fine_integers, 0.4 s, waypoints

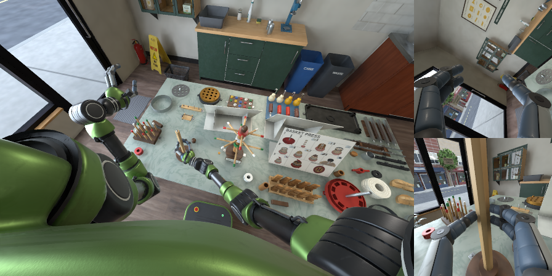R 488 269 205, 77 63 1, 63 -77 0, 18, tips 0 -17 145, 12 18 146, -12 18 146. L 544 461 630, 98 16 15, 20 -37 -91, 69, tips 0 44 146, 12 -43 147, -12 -43 147. Base. Camera 99 16 1009, 49 10 -87, 20 -98 0
48798,26859,20514,-18133,-6465,-18347,1750,0,-1700,14482,1152,1760,14602,-1152,1760,14585,54448,46066,63012,-14055,7685,-14740,6932,0,4380,14560,1152,-4262,14680,-1151,-4261,14680,0,0,0

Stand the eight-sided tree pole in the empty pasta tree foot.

48848,26890,19469,-18135,-6464,-18347,272,0,741,13358,1151,-662,13496,-1152,-642,13500,54436,46057,63020,-14040,7690,-14737,6932,0,4441,14579,1151,-4214,14672,-1151,-4214,14672,6,-1,1
